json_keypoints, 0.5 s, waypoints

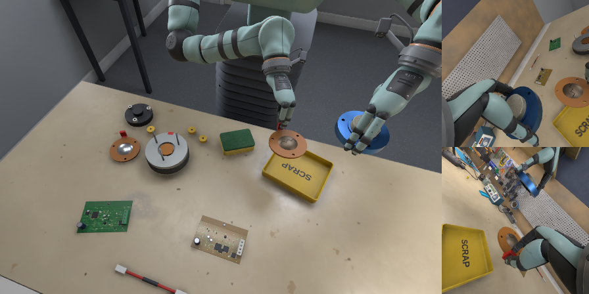R 441 128 907, 26 11 -96, 88 39 28, 0, tips 13 31 105, 14 47 105, 5 38 53. L 514 261 1022, 1 -1 -100, -94 35 -2, 81, tips 12 9 104, 17 -89 104, 3 -87 106. Base. Camera 851 103 1353, -54 -17 -82, -32 95 2
{"right": {"points": [409.7, 114.9, 1021.9, 432.1, 124.1, 903.9, 449.6, 131.8, 909.5], "thumb": [12.8, 31.1, 104.6], "index": [14.1, 46.8, 105.4], "middle": [5.0, 37.7, 53.2]}, "left": {"points": [512.8, 261.5, 1142.0, 467.2, 278.1, 1021.2, 561.6, 243.3, 1022.8], "thumb": [11.9, 8.6, 103.7], "index": [17.3, -89.2, 104.1], "middle": [3.0, -86.9, 105.8]}, "base": [0.0, 0.0, 0.000]}

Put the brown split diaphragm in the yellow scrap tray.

{"right": {"points": [401.6, 170.9, 966.7, 423.0, 183.3, 848.8, 439.7, 192.7, 854.6], "thumb": [14.5, 41.2, 101.5], "index": [15.5, 37.7, 102.1], "middle": [5.0, 37.8, 53.2]}, "left": {"points": [512.7, 261.0, 1142.2, 472.0, 276.3, 1021.6, 556.5, 245.2, 1022.7], "thumb": [12.3, -25.2, 105.7], "index": [17.0, -67.0, 108.1], "middle": [3.9, -73.5, 106.4]}, "base": [-0.2, -0.1, 0.000]}
